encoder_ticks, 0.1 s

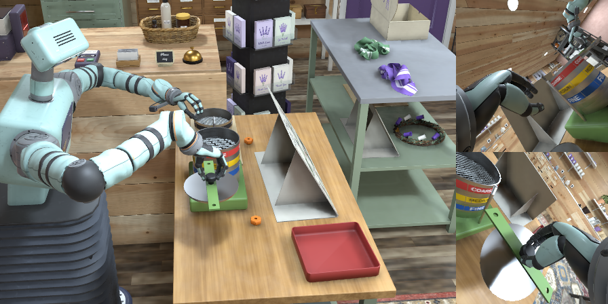R joints 99 84 -72 115 101 -74 66, 528 -224 1006, 0 0 -100, 96 26 0, 23, tips 12 22 104, 18 58 105, 3 58 105. L joints 17 77 -14 118 -6 15 72, 501 229 964, 55 -61 -58, -39 42 -82, 22, tips 13 -22 104, 18 -57 105, 3 -56 105. Torso joints 169. Base. Camera 487 -1530 1847, 6 86 -51, 100 -7 -1
3173,2998,1225,3357,3199,1210,2794,23,12,22,104,18,58,105,3,58,105,2244,2919,1893,3385,1980,2223,2870,22,13,-22,104,18,-57,105,3,-56,105,169,0,0,2048

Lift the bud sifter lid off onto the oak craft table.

3118,2991,1187,3384,3088,1284,2819,8,13,36,100,17,48,102,3,53,103,2243,2920,1896,3388,1980,2222,2871,22,13,-22,104,18,-56,105,3,-57,105,168,0,0,2048
